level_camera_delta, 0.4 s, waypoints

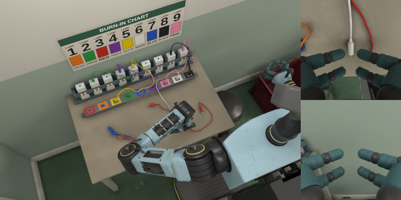R 570 1147 717, -37 9 92, 93 0 37, 21, tips 19 -19 109, 19 19 109, -19 19 109, -19 -19 109. L 133 1295 432, 0 100 -1, 96 0 29, 17, tips 19 17 109, 19 -17 108, -19 -16 108, -19 16 108. Base. Camera 2125, -1 91 41, 100 1 0

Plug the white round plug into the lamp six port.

R500500501i500500500m500500500r500500500 L494536525501498500500t500500501i500500501m500500501r500500501 B500500500
